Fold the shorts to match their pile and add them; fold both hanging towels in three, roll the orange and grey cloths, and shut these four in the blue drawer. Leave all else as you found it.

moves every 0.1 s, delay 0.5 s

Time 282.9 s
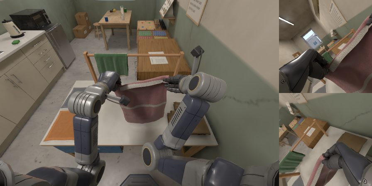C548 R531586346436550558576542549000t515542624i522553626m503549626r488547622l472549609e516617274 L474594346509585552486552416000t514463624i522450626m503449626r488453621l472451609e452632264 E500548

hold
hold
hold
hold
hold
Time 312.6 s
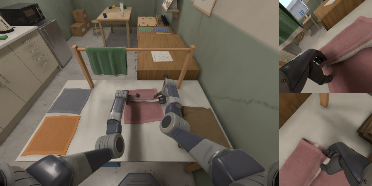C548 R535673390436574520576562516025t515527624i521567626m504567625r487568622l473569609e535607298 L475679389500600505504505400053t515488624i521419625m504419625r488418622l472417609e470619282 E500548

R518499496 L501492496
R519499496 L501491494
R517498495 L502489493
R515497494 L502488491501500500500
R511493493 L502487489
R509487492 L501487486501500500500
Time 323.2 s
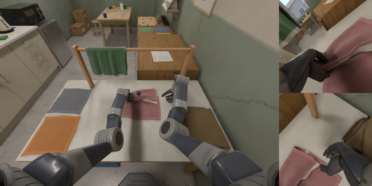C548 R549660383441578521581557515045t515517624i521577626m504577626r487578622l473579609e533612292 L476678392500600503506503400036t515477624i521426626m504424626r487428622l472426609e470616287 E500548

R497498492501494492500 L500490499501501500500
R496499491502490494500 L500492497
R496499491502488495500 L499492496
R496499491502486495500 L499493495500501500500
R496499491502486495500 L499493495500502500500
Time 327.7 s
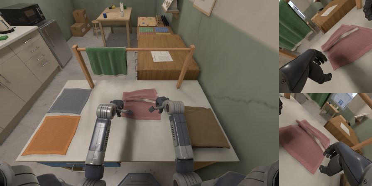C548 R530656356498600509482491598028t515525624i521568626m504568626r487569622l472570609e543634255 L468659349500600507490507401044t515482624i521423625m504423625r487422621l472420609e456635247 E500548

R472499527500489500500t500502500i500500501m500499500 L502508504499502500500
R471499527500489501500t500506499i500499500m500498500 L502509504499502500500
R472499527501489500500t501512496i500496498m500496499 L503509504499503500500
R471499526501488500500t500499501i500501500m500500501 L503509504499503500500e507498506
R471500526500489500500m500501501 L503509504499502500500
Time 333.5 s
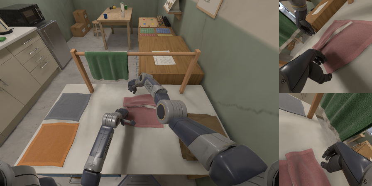C548 R487661397497600504434496575011t515534625i521560625m504560625r487561622l472563609e530591306 L475674342500600502479502402045t515483625i521423625m504423625r487422621l472420609e450636241 E500548

Re500505499
R501498498e499511497 L500499499e502506503
Re498515496 Le503509503
Re498517496 Le504511504
Re498519497 L501498499e505514505
R501498498e498520498 Le505516506
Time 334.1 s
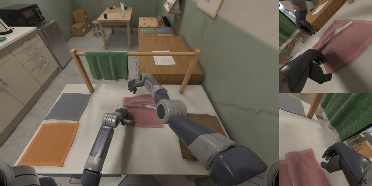C548 R487661397497600504434496575011t515534625i521560625m504560625r487561622l472563609e530592306 L475673341500600502479502402045t515483625i521423625m504423625r487422621l472420609e450636241 E500548

Re498520498 Le506518506
Re498520499 Le507519507
Re499519501 Le507520508
Re499518501 Le507520509
Re499517502 Le508519509
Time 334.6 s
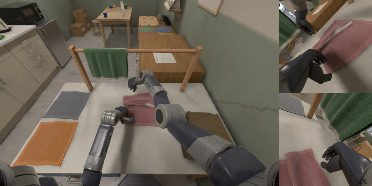C548 R487654397497600504434495575011t515534625i521560625m504560625r487561622l472563609e529596303 L475666342500600502479502402045t515483625i521423625m504423625r487422621l472420609e452636242 E500548

Re499515502 Le509519510
Re499514503 Le509518510
Re499513503 L500500499e508517510
Re499511502 Le507514509
R500500498e499508502 Le507511508
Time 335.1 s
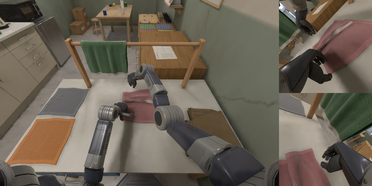C548 R487643397497600504434495575011t515534625i521560625m504560625r487561622l472563609e528596302 L475655342500600502479502402045t515483625i521423625m504423625r487422621l472420609e455635246 E500548

Re499506502 Le506509507
L501500499
hold
hold
hold
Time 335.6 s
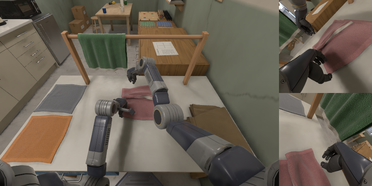C548 R487633397497600504434496575011t515534625i521560625m504560625r487561622l472563609e527594303 L475645341500600502479502402045t515483625i521423625m504423625r487422621l472420609e459634250 E500548

hold
R498504499500503503500 L501501500
R495508498499506505500 L501502501
R493511497498507507500 L501503502
R492511497499509508500 L502503502500500500500
R491512497499510509500 L502503502
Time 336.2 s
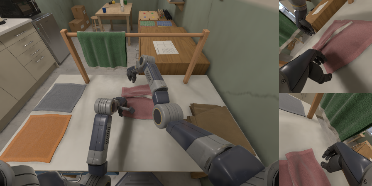C548 R487632397497600504434496575011t515534625i521560625m504560625r487561622l472563609e526594303 L475644342500600502479502402045t515483625i521423625m504423625r487422621l472420609e459634251 E500548

R490514497498510510500 L502503502499500500500
R490514497498510510500 L502503503
R490514497498510510500 L502503503
R490513497499510509500 L502504502
R491512497499510508500 L502504502
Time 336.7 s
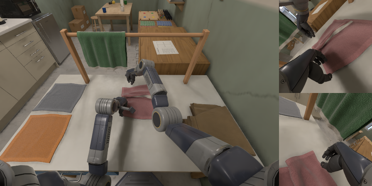C548 R483637396486599503445490583011t515534625i521560625m504560625r487561622l472563609e525599300 L475646343500600501479501402045t515483625i521423625m504423625r487422621l472420609e460634251 E500548

R493511497499508507500 L502503501500500500500
R494508498499506506500 L502501501
R496505498499504504500
hold
L500500499
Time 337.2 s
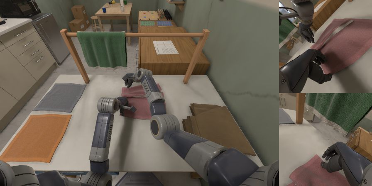C548 R476644395469595503463485592011t515534625i521560625m504560625r487561622l472563609e524605295 L476648344500600500479500402045t515483625i521423625m504423625r487422621l472420609e460634252 E500548

hold
hold
hold
L501500499
hold
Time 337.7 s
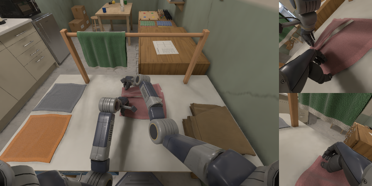C548 R474648395462593505472484595011t515534625i521560625m504560625r487561622l472563609e523606293 L477649345500600500479500402045t515483625i521423625m504423625r487422621l472420609e461634252 E500548

hold
hold
hold
R501501499
hold
R500501499
R500501498
R500501498
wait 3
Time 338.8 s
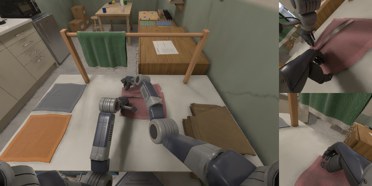C548 R474648395463593505472484595011t515534625i521560625m504560625r487561622l472563609e523606293 L477649345500600500479500402045t515483625i521423625m504423625r487422621l472420609e461634252 E500548

R501500499
L500501499
R501500499 L500503499
R500501499 L500504499
L501504499
L501505499
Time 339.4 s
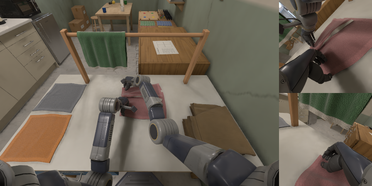C548 R474649395463593505472484595011t515534625i521560625m504560625r487561622l472563609e523606293 L477649345500600500479500402045t515483625i521423625m504423625r487422621l472420609e461634252 E500548

R501500499 L500505499
L500505499
R500501499 L500506499
R500501499
hold
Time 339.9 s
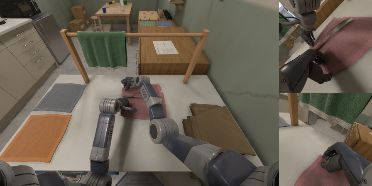C548 R474649395463593505472484595011t515534625i521560625m504560625r487561622l472563609e523606293 L477651345500600500479500402045t515483625i521423625m504423625r487422621l472420609e460634251 E500548

R500501499t499499499 Lm500499501
hold
R500501499
R500502499 Lt500499500i501500501m500498501
Rt499499501 Lt500495499i500504500m500504500r500505500l500504500
Rt500501500i500498499m500499499r500494500l500494500 Lt500495500i500505500m500505500
Rt500505499i500496499m500498499 L500505499t500495500i500506500
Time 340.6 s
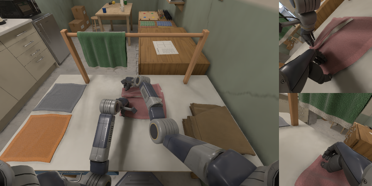C548 R474650395463593505472484595011t515534624i521560625m504560625r487561622l472563609e523606294 L477651346500600501479501402045t515484625i521423625m504424625r487422621l472420609e459634252 E500548

Rt501508498i500495499m500497499r500494500l500494500 Lt500496500m500505500r500505500l500504500
Lt500496500i500505500m500504500l500504500
Rt500504499 Lt500495500i500506500m500504500r500504500l500504500
R501501499t499500500r500498500l500499500 Li500506500m500504500r500504500l500505500
Rt499497501i500501500 Lt500495500i500506500m500504501r500504500l500505500
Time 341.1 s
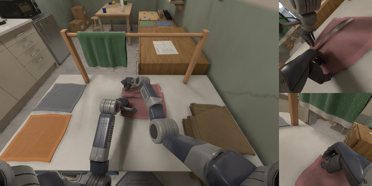C548 R474650395462593505472484595010t515534624i521559625m504560625r487558622l472560609e523606294 L477651346500600501479501402040t515481624i521426625m504427625r487426621l472424609e459634252 E500548

Rt499496501 Lt501495500i500507500m500504501r500504500l500505500
Rl501499500 Lt501495500i500507500m500505500r500504500l500506500
R500502499t500497501i500501501m500500501 Lt500495500i500507500m500506500r500504500l500506500
Rt500497501 Lt500495500i500508499m500505500r500504500l500506500
Lt500495500i500508499m500505500r500504500l500506500
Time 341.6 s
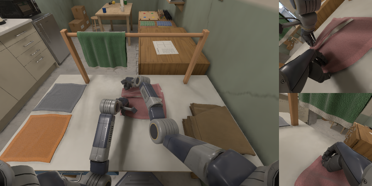C548 R474650395463593505472484595001t516540622i521555624m504558624r487554622l472556609e523606294 L477651346500600501479501402030t514477625i521431626m504432625r488432621l472430610e460634251 E500548

R500501498r500499500 Lt500494500i500508499m500505500r500504500l500506500
Rm500499500l500499500 Lt500494500i500506500m500505500r500504500l500506500
R500502498 Lt500494500i500506500m500505500r500504500l500506500
Lt500493499m500505500r500504500l500506500
Rr500499500 L499505497t500492499i500501499m500505500r500504500l500506500
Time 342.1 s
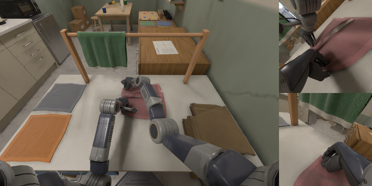C548 R474650396463593505472483595005t515537623i521557625m504557625r487553622l473555609e523606294 L477651346500600502479502402016t515470625i521439626m504439625r488438621l472438610e459634251 E500548

Lt500493499m500506500r500505500
Lt500497499m500506499r500505500
Lt501489496i500508498m500503498r500507500
L499505498t503472488i499517494m500507495
Lt506458477i498524489m501511493
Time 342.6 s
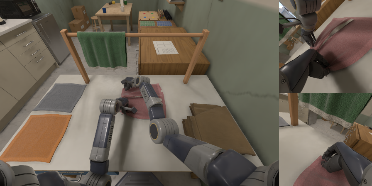C548 R474650395463593505472483595005t515537623i521557625m504556625r487553622l473554609e523606294 L477651346500600501479501402004t515465625i521445627m504446626r487445621l472449610e460634252 E500548

Lt506455474i498526487m501512493
hold
hold
hold
L499505499
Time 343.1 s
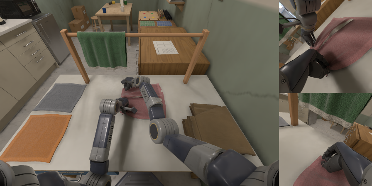C548 R474650395463593505472483595005t515536624i521557625m504556625r487552622l473554609e523606294 L477651346500600501479501402001t515464625i521446626m504448625r487452622l472451610e459634251 E500548

hold
hold
hold
hold
R500503499 L499504499
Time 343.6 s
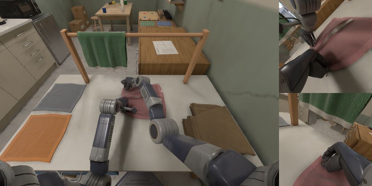C548 R474650395463593505472483595005t515536624i521557625m504556625r487552622l473554609e523606294 L477651346500600501479501402000t515462624i521446626m502448625r487453621l472451610e459634252 E500548

hold
R500502498
hold
hold
R500503499 L499505499
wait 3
L498501495
L497498490
L497497487
L497496485
L496496484
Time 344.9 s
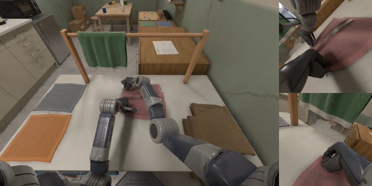C548 R474650396463593505472483595006t516536624i521557625m504556625r488552622l473554609e523606294 L477651346500600501479501402000t515462624i521446626m502448625r487453621l472451610e460634252 E500548

L496497483
L496499483
L496499484
L496499486
L496500488
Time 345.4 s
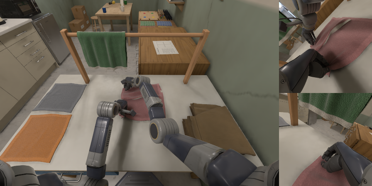C548 R474650396463593505472484595006t516536624i521557625m504556625r488551621l473554609e523606294 L475650339500600500479500402000t515462624i521445626m502448625r487453621l472451610e456635247 E500548

L498500492
hold
hold
hold
L500500499
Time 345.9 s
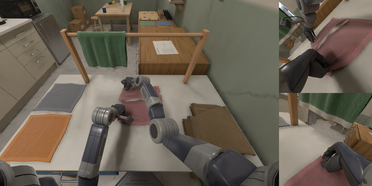C548 R474650396463593505472483595006t516536624i521557625m504556625r488551621l473554609e523606294 L473649331500600500479500402000t515462624i521445626m502448625r487453621l472451610e450636240 E500548

L499500497
L499499495
L500499494
L500499493
L499499493
L499499493
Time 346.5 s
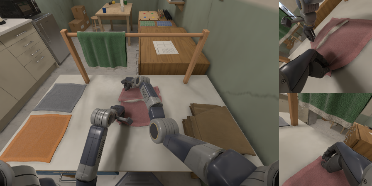C548 R474650396463593505472484595006t516536624i521557625m504556625r488551621l473554609e523606294 L472649330500600500479500402000t515462624i521445626m502448625r487453621l472451610e449636240 E500548

L500499494
L500500494
L500500496
Rt498499500i500503500m500504500r500507500l500508500
Rr500509500
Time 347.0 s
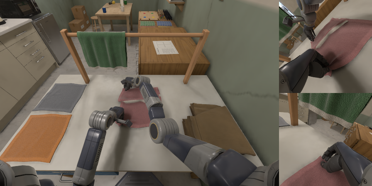C548 R474650395463593505472484595007t516534624i521557625m504556625r488551621l473554609e523606294 L472649327500600501479501402000t514461624i521445626m502448625r487453622l472451610e447636237 E500548

Rt497499500r500509500l499508500
Rr500506500l500504500
R501498499r500502500
R502493498t496499500
R504488497t496500500
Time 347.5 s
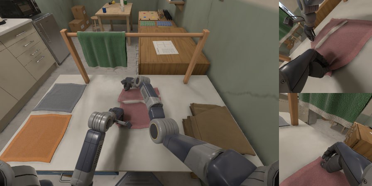C548 R474650395463593505472484595010t517534624i521559625m504559625r488556621l473559609e523606294 L472649326500600501479500402000t514461624i521445626m502448625r487453622l472451610e446636236 E500548

R504484497
R504485498t501501500
R502491498
R501496499
Rt501500500
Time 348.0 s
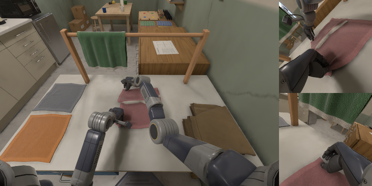C548 R475648395463593505472484595013t514532624i521560625m504560625r488561621l473563609e523607293 L472649326500600500479500402000t514461624i521445626m502448625r487453622l472451610e446636236 E500548

hold
hold
R502499498t500499500i500501500m500501500r500501500l500501500
R507496492501500499500t500491500i500510500m500509500r500509500l500509500
R512492486500501498500t500484500i500517500m500516500r500511500l499515500
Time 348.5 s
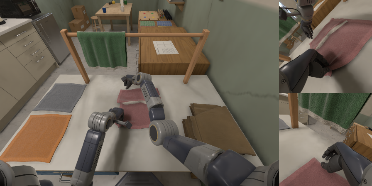C548 R475644394463593505472484595012t515533624i521560625m504560625r488561621l473563609e523607293 L472649326500600500479500402000t514461624i521445626m502448625r487453622l472451610e446636236 E500548

R515489482500501497500r500511500l500514500
R517489480500502496500m500509500r500509500
R520490477499502496500r500506500
R521490476499502496500
R522493474499502495500
R523496472499502495500
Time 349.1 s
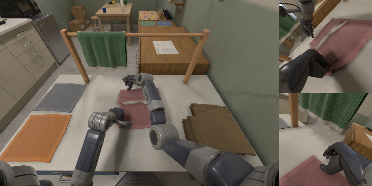C548 R481641389466594506473484595041t514519624i521576625m504575625r488572621l472578610e524612288 L472649326500600500479500402000t514461624i521445626m502448625r487453622l472451610e446636236 E500548

R524498471499502495500
R525499469498502495500
R525500468498503495500
R525501467499503495500
R526502467499503495500
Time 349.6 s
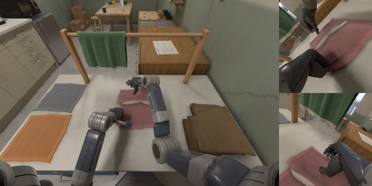C548 R493637375474596506476487596045t514517624i521577625m504577625r488577621l472579609e527621278 L472649326500600500479500402000t514461624i521445626m502448625r487453622l472451610e446636236 E500548

R526502467498503495500
R525502467498503495500
R523502468498502495500
R522503469498502495500
R521504471498503495500
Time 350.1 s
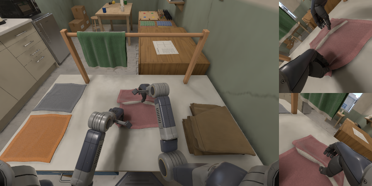C548 R506638360483598506480491598045t514517624i521577625m504577625r488577621l472579609e534629266 L472649326500600500479500402000t514461624i521445626m502448625r487453622l472451610e446636236 E500548

R520505473499503495500
R518507475499502496500
R516510478498502497500
R514514481498502497500
R513515483498501497500
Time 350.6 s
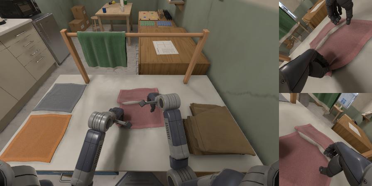C548 R519639343492600504485495599045t514517624i521577625m504577625r488577621l472579609e541634254 L472649326500600500479500402000t514461624i521445626m502448625r487453622l472451610e446636237 E500548

R510514485498501497500
R506508491
hold
hold
hold
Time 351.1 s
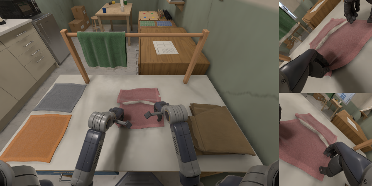C548 R527645332498600501488499599045t514517624i521577625m504577625r488577621l472579609e550636242 L472649326500600500479500402000t514461624i521445626m502448625r487453622l472451610e446636237 E500548

hold
R500504497
R500507496
R500505497
hold
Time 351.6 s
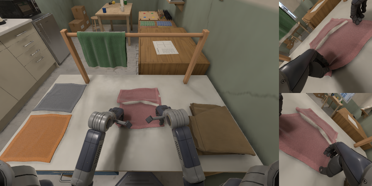C548 R529648329500600500489500599045t514517624i521577625m504577625r488577621l472579609e551636240 L472649326500600500479500402000t514461624i521445626m502448625r487453622l472451610e446636237 E500548

R500500499
R500500499500501500500
hold
hold
hold
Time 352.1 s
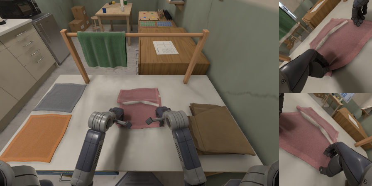C548 R529650329500600500489500599045t514517624i521577625m504577625r488577621l472579609e553636238 L472649326500600500479500402000t514461624i521445626m502448625r487453622l472451610e446636237 E500548

R500501499
R500502499
R500502499
R500502499
R500502499
R500502499
R500503499t501500500
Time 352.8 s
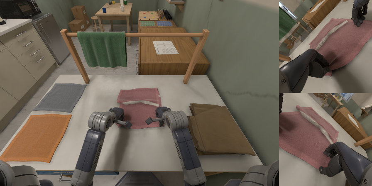C548 R529650329500600500490500599045t514517624i521577625m504577625r488577621l472579609e553636237 L472649326500600500479500402000t514461624i521445626m502448625r487453622l472451610e446636237 E500548

hold
hold
hold
R500503499
hold
